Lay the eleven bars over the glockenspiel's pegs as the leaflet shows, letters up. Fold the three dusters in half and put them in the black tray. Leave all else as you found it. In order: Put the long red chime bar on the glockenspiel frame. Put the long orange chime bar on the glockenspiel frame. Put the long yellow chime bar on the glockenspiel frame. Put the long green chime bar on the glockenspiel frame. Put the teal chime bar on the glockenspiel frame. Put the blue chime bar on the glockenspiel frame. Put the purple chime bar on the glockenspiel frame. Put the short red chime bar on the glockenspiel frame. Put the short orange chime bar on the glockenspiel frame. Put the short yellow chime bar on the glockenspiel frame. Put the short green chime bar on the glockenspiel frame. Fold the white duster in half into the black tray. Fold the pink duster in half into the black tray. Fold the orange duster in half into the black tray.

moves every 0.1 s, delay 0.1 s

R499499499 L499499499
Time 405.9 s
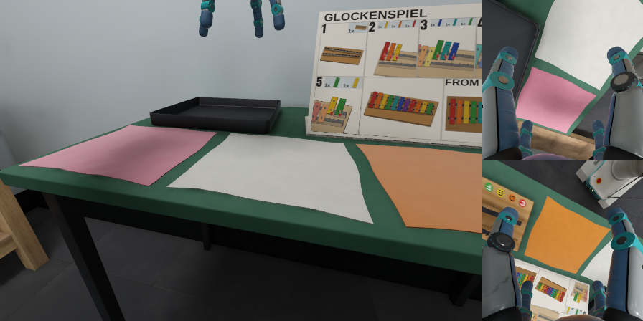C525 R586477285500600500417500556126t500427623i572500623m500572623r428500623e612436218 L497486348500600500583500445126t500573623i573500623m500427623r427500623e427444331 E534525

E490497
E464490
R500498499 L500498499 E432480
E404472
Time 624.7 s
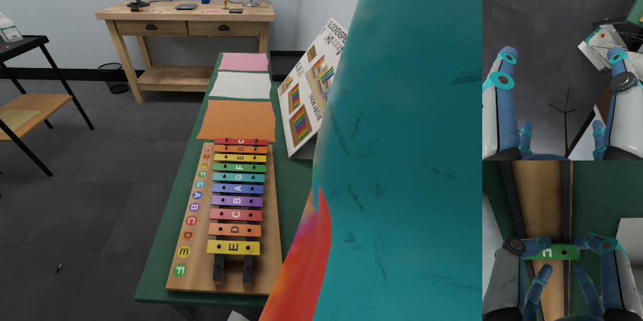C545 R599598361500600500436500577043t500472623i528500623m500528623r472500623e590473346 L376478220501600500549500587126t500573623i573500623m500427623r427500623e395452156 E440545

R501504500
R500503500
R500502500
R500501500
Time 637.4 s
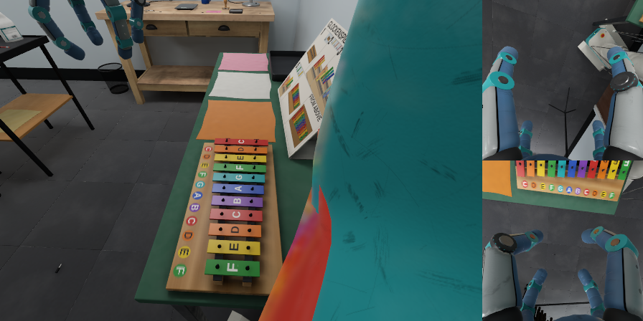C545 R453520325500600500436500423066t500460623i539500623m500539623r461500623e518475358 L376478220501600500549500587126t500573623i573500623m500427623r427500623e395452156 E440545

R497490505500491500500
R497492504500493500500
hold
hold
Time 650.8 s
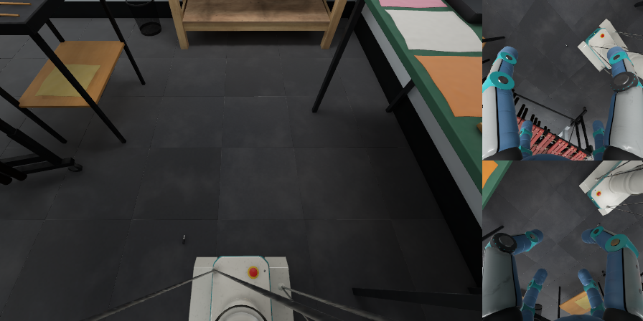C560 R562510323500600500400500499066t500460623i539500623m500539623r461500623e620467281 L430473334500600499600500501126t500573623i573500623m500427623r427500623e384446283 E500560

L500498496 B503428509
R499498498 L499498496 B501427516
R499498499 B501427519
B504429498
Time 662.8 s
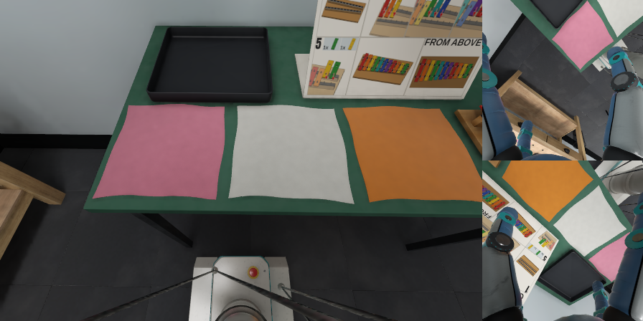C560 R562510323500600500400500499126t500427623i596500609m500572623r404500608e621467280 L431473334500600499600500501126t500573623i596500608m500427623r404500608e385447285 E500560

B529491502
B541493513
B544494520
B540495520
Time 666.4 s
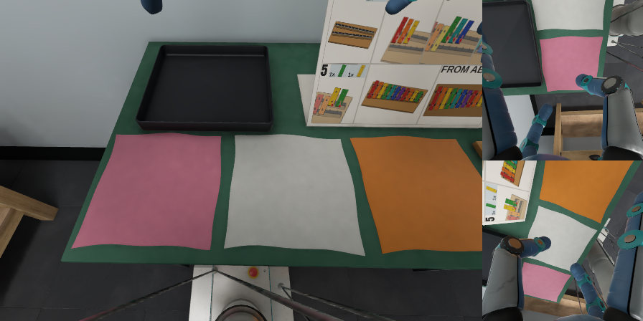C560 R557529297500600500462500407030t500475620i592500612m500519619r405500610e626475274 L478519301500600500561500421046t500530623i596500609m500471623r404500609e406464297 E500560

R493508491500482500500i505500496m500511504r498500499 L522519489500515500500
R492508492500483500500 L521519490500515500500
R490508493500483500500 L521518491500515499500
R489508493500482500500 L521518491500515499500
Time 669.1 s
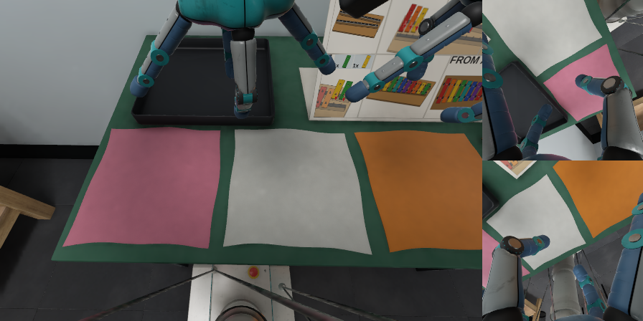C560 R548538292500600500517500402046t500470623i596500608m500529623r404500609e620481278 L497537293500600500518500402046t500530623i596500609m500471623r404500609e426473300 E500560

R500524499e499523500 L500524500e501522500
R500520499e500521500 L500520499e501520500
R500518499e500520501 L500519499e501519500
R500519499e500521501 L500520499e501521500
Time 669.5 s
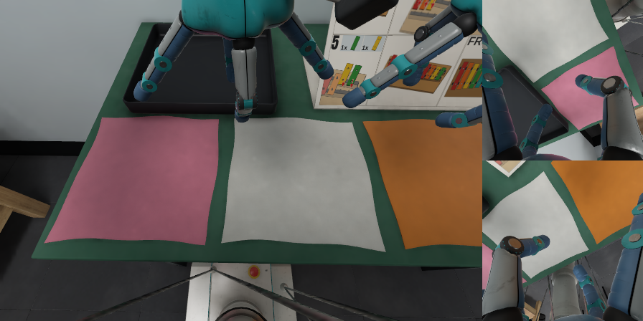C560 R548539292500600500517500402046t500470623i596500608m500529623r404500609e620481279 L497538293500600500518500402046t500530623i596500609m500471623r404500609e426473300 E500560

R500520499e500521501 L500520499e500522500
R500521500e500521501 L500520499e500521500
R500521500e499521501 L500520500e501520501
R500520499e500522501 L500520500e500521501
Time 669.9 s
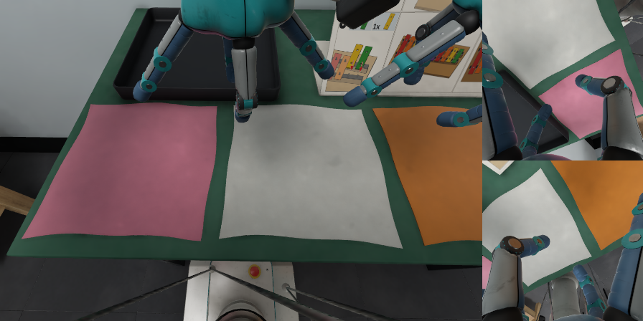C560 R548539292500600500517500402046t500470623i596500608m500529623r404500609e620479279 L497538293500600500518500402046t500530623i596500609m500471623r404500609e426472300 E500560

R500521499e500522501 L500521499e500522501
R500522499e500522501 L500522499e501523501
R500522499e500523501 L500522499e501523501
R500521499e500523501 L500521499e500522501
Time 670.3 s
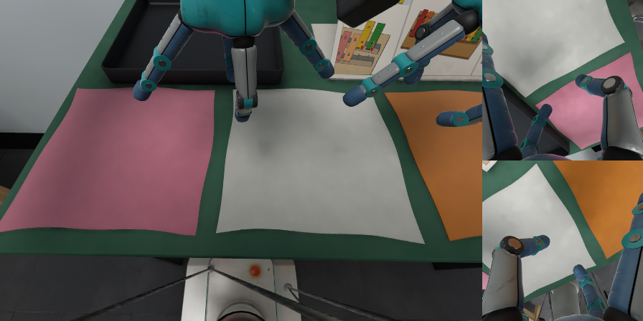C560 R548539292500600500517500402046t500470623i596500608m500529623r404500609e620479279 L497538293500600500518500402046t500530623i596500609m500471623r404500609e426471300 E500560

R500521499e500522501 L500521499e500522501
R500520499e500521501 L500520499e500521501
R500517500e500519502 L500517499e500519501
R500513500e500517502 L500513499e500517502
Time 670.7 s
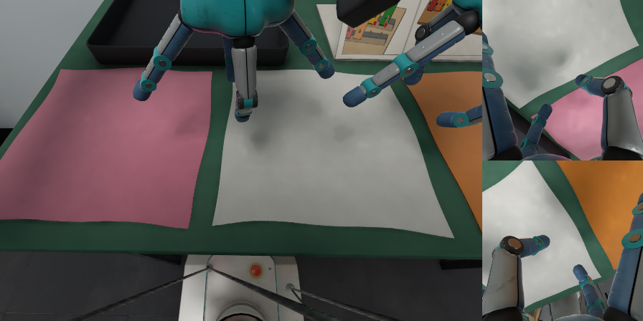C560 R548539292500600500517500402046t500470623i596500608m500529623r404500609e620479279 L497538293500600500518500402046t500530623i596500609m500471623r404500609e426471301 E500560

R500508499e500511502 L499508500e500511501
L499503500
hold
hold
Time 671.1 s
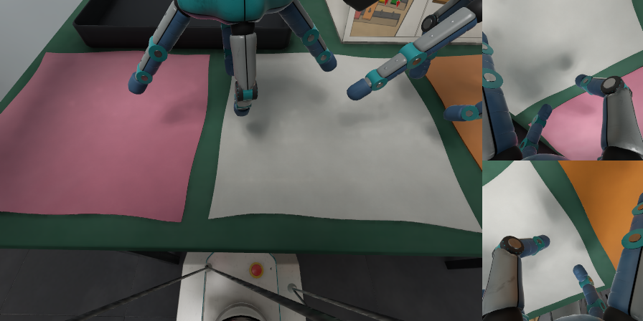C560 R548536292500600500517500402046t500470623i596500608m500529623r404500609e620477280 L497536293500600500517500402046t500530623i596500609m500471623r404500609e426469301 E500560

hold
hold
E501499
E504484
E509458
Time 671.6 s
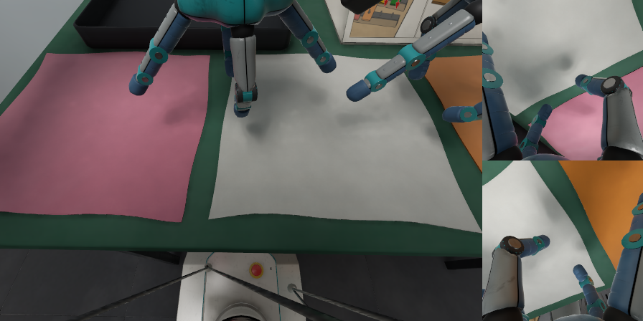C560 R548537291500600500517500401046t500470623i596500608m500529623r404500609e620477280 L497536293500600500517500402046t500530623i596500609m500471623r404500609e426470301 E500560

E513433
E515425
E512440
hold
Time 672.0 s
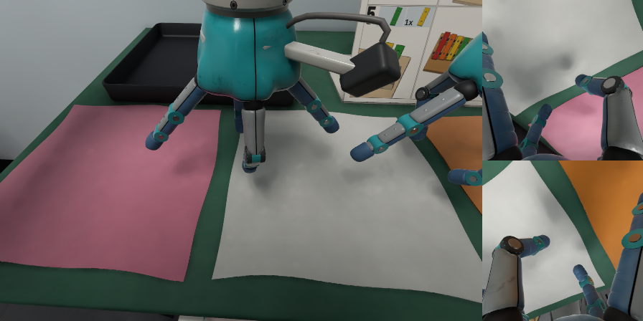C547 R551541286500600500513500401046t500470623i596500608m500529623r404500609e622482271 L500541290500600500513500401046t500530623i596500609m500471623r404500609e430474301 E503547

hold
hold
hold
hold
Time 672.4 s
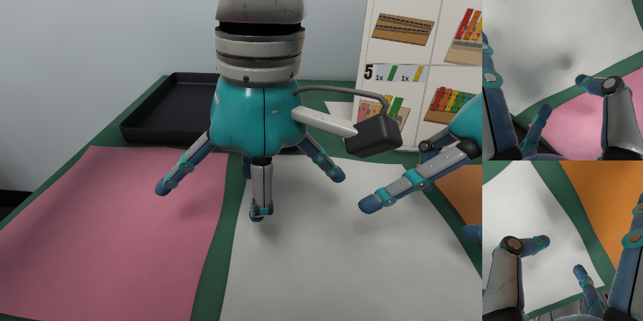C540 R552544283500600500510500401046t500470623i596500608m500529623r404500609e623485266 L501544288500600500510500401046t500530623i596500609m500471623r404500609e431477301 E504540

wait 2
R500500499 L501500499
R501503499 L501502499
R502504499 L501504499
R502504498 L502505499
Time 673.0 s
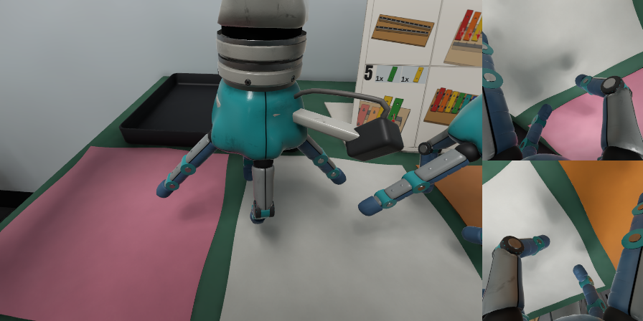C540 R553545283500600500510500400046t500470623i596500608m500529623r404500609e624485265 L502544288500600500510500401046t500530623i596500609m500471623r404500609e432478301 E504540

R501504498 L502505499500501500500
R501504498500501500500 L502504500
R501504499 L501504500
R501504499 L501504499
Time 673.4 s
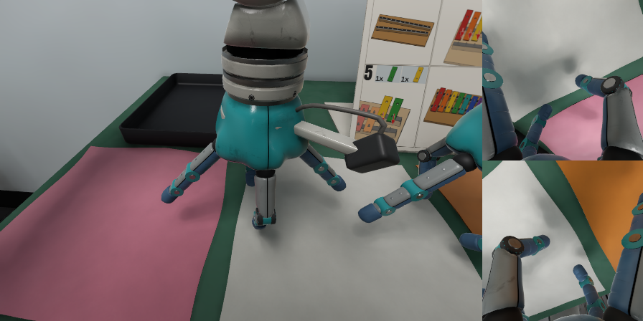C540 R553547282500600500509500400046t500470623i596500608m500529623r404500609e624486265 L503547288500600500509500400046t500530623i596500609m500471623r404500609e433479301 E504540

R501504498 L501504499
R501504498 L502504500
R501504498 L502505500500501500500
R501504499 L501505499
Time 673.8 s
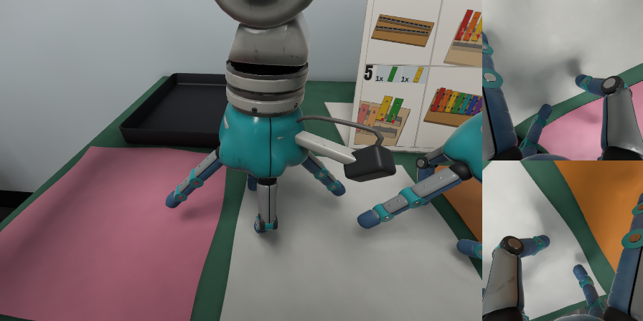C540 R554550282500600500509500400046t500470623i596500608m500529623r404500609e624488264 L503549289500600500509500400046t500530623i596500609m500471623r404500609e434480301 E504540

R501503499 L501504499
R501501499
R501500499500501500500
hold
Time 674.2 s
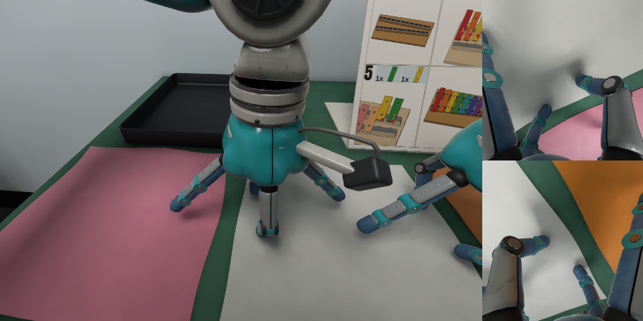C540 R554551282500600500509500400046t500470623i596500608m500529623r404500609e624488263 L504551288500600500508500400046t500530623i596500609m500471623r404500609e434481300 E504540

hold
L500499499
R500500499 L500500499
R500501499 L500501499
R500502499 L500502500
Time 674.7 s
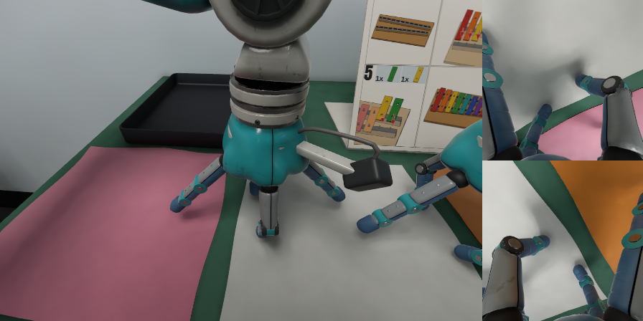C540 R554551282500600500508500400046t500470623i596500608m500529623r404500609e624488263 L504551288500600500508500400046t500530623i596500609m500471623r404500609e434481300 E504540

R500502499 L500502500
R500501499 L500502499
R499501499t500502500m500498500 L500502499t500499500m500501500
R500502500t500505499i499500501m500491498 Lt500493498i499500501m500510497r501500501
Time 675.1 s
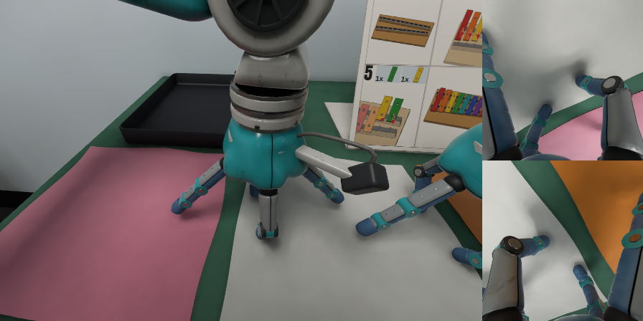C540 R554552282500600500508500400046t500470623i596500608m500529623r404500609e624489263 L504552289500600500508500400046t500530623i596500609m500471623r404500609e434482300 E504540

Rt500513495i497500503m500480492r502500502 Lt500486495i497500503m500520493r503500503
Rt500520491i494500505m500471486r505500504 Lt500480491i495500504m500529486r505500504
Ri494500505r507500506 Lt500486494i494500505m500521491r506500505
R499499499t500491504i502500498m500514506r498500498 L500500499t500510504i502500498m500486505r498500498
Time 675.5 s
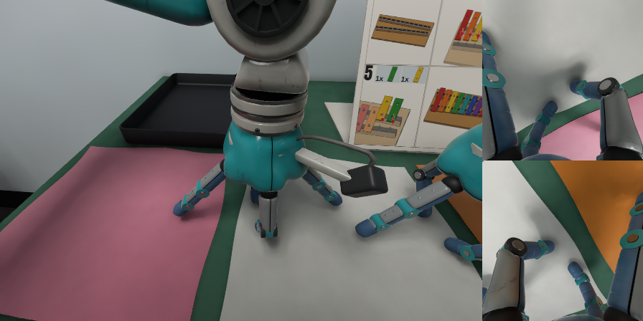C540 R554553282500600499508499400019t500481619i594500611m500514617r406500611e624489263 L504553288500600500508500400018t500518619i594500611m500486618r406500611e434482300 E504540

R499499499 Lm500478510
Rr496500496 L500498499
R501499500t500491504r497500497 Lt500510504
Rt500493502m500510503r497500497 Lt500507502m500491503
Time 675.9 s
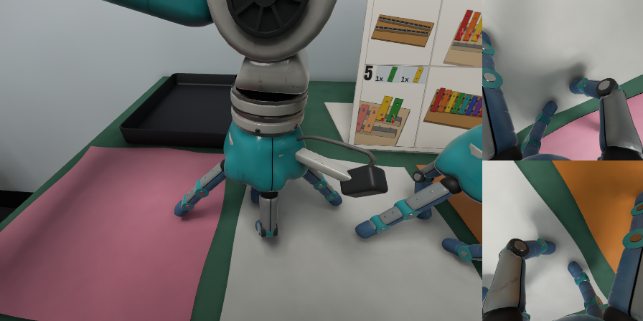C540 R554553282500600500508500400030t500477621i595500609m500520621r407500612e624489263 L504553288500600500508500400032t500523622i595500609m500478621r405500609e434482300 E504540

Rm500510503r498500498 Li501500499m500491502r499500499
Rt500491502m500510503r496500496 Lt500508501m500491502
Rt500494502m500508503 Lt500505501m500493502
Rt500501500m500499500r496500496 Lt500498500m500502500
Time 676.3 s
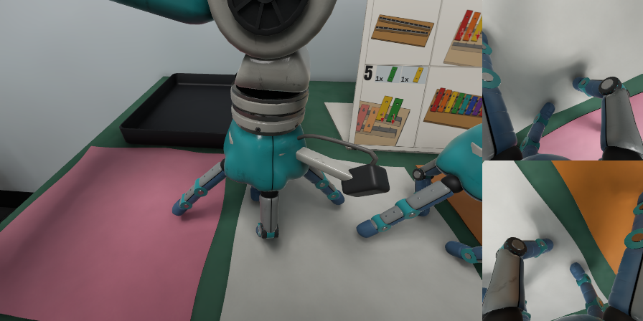C540 R554553282500600500508500400035t500475622i596500609m500523622r408500612e624489263 L504553288501600500508500400037t500526622i596500609m500476622r404500609e435482300 E504540

Rt500509497i496500503m500487495r498500498 L499501500t500488497i496500503m500514495r504500503
Rt500517493i495500504m500477489r501500501 Lt500481492i495500504m500524488r505500504
Rt500518492i495500504m500475487r503500503 Lt500480491i495500504m500525487r505500504
R500500499t500514494i495500504r504500503 L500500500t500486493i495500504m500518490r505500504
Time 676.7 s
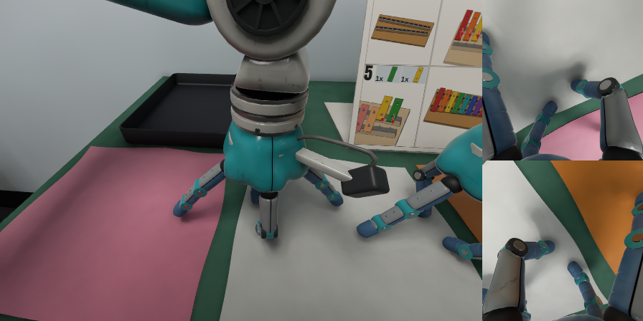C540 R554553282500600500508500400019t500482620i593500611m500514618r409500613e624489263 L504553288500600500508500400020t500518620i594500610m500486618r406500610e434482300 E504540

Rt500507498i495500504m500491497r504500503 L500500500t500493498i495500504m500509497r505500504
R500500499t500488507i505500496m500516511r493500494 L500501499t500513508i505500496m500484511r495500496
R500501500t500494505i504500497m500508508r494500495 L500501499t500506505i504500497m500492508r496500497
R500502500t500493505i507500494m500515509r493500494 L500501499t500507505i507500495m500485509r493500495
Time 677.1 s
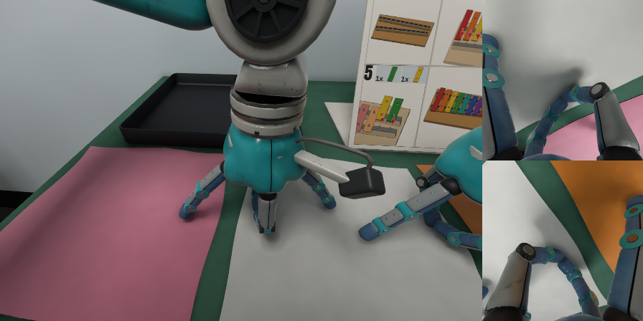C540 R554554282500600500508500400000t500491618i589500614m500502614r411500615e624490263 L504554289500600500508500400000t500509617i590500614m500498614r410500614e434483300 E504540

R500502500t500494505m500511505r494500495 L500502499t500507505m500490505
Rt500492505m500512506 Lm500488506
Rt500491505m500514507r497500497 Lt500509505m500487507
R500502499m500515507 L500502500m500485507
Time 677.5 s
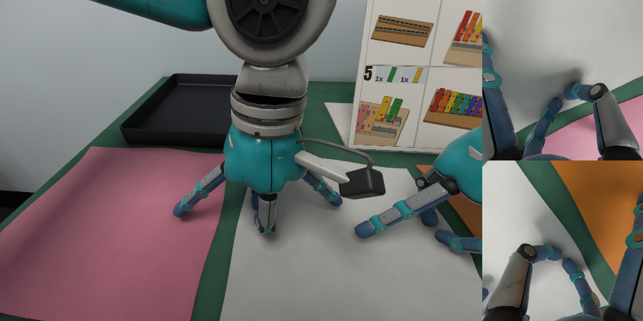C540 R554554282500600500508500400005t500491619i596500608m500509619r404500609e624490263 L504554289500600500508500400005t500510619i596500609m500491619r404500609e435483300 E504540

R500501499 Lt500509505m500486507
Rt500497503i499500501m500505503 L500502499t500503503m500495503
Rt500503500i497500503m500496498r499500499 L500502499t500497500i497500502m500503499r503500502
Rt500508497i495500504m500489494r502500501 L500501500t500493497i495500504m500510494r505500504
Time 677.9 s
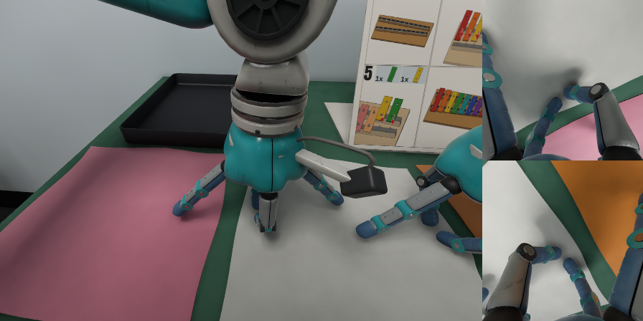C540 R554553282500600500508500400006t500490620i596500609m500510620r408500612e624489263 L504553289500600500508500400006t500510620i596500609m500490620r404500609e435483300 E504540

Rt500508496i495500504m500488493r504500503 Lt500493497i495500504m500511494r505500504
R500501498t500512493i495500504m500484489r504500503 Lt500488493i495500504m500516489r505500504
Rt500511494i495500504m500486491r503500502 L499500500t500489494i495500504m500514491r505500504
R500499499500500500500t500493504i505500496m500510506r491500492 L500499499t500507504i505500496m500490506r495500496
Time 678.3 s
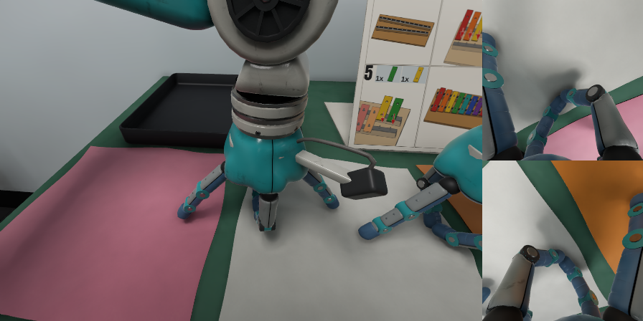C540 R554554282500600500508500400000t500494618i590500613m500503616r414500617e624490263 L504553288500600500508500400000t500506618i590500614m500497616r410500614e434483300 E504540

R500499500t500500501i504500497m500500502r491500493 Lt500500501i504500497m500500502r496500497
Rt500508496i499500500m500489494r493500495 Lt500492496i499500500m500511494r501500500
Rt500513493i495500504m500480487r499500500 Lt500487492i495500504m500520486r505500504
Rm500481487r504500503 Lm500519487
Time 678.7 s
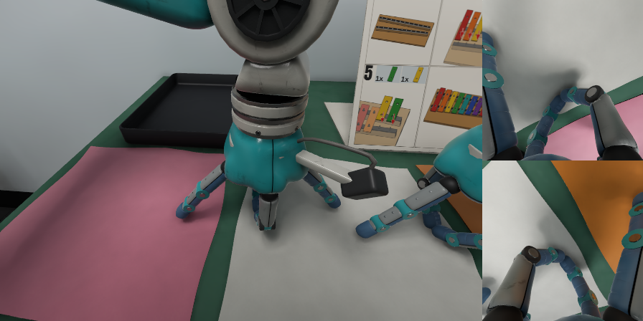C540 R554553282500600500508500400000t500495619i590500613m500503618r409500613e624489263 L504553288500600500508500400000t500505619i590500613m500497618r410500613e435483300 E504540

Rt500496504i505500496m500507505r499500499 Lt500504504i505500496m500493505r495500496
R500498498t500499504i507500494m500503505r493500494 L500498501t500502504i507500494m500496505r493500494
R500496498m500502504r493500494 L499496502m500498504
R500494499t500502502m500499502 L499494501t500499502m500501502
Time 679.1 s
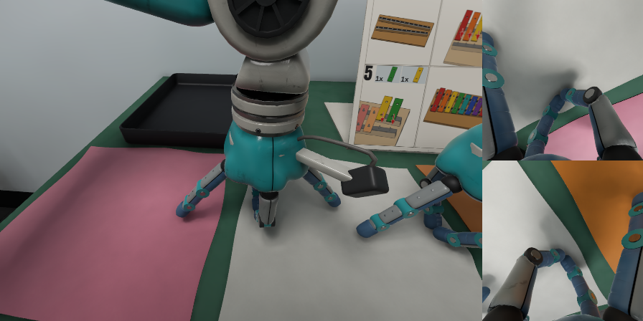C540 R554553282500600500508500400000t500494623i595500610m500506623r406500610e624489263 L504553289500600500508500400000t500506622i595500610m500494622r405500610e434482300 E504540

R500492499t500504500m500495502 L499492500t500496501m500503501
R500490499t500506500m500494502 L500490499t500495500m500505502
R500489499t500506499m500492500 L500489499t500495500m500506502
R500489499t500507496i499500501m500487494 L500489499t500494499m500509500
